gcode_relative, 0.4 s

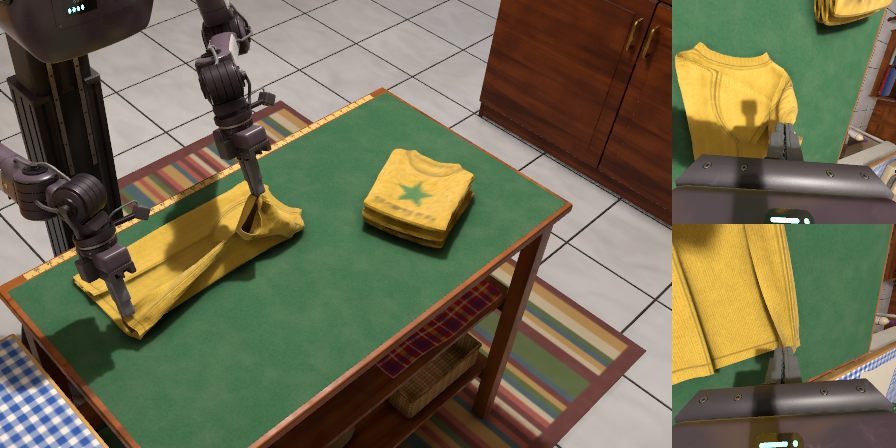R 489 -221 54, 44 -1 -90, 90 0 44, 2. L 452 99 121, 44 0 -90, 90 0 44, 2. Base. Camera 1338 -623 1121, -49 53 -69, 69 72 6

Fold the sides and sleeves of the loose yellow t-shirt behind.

T1 G91 G1 X-11.1 Y0.7 Z-5.6 A0.0 B-5.7 C0.4 S0.0
T2 G91 G1 X-34.1 Y-0.9 Z-20.1 A0.1 B-5.7 C-0.4 S3.1
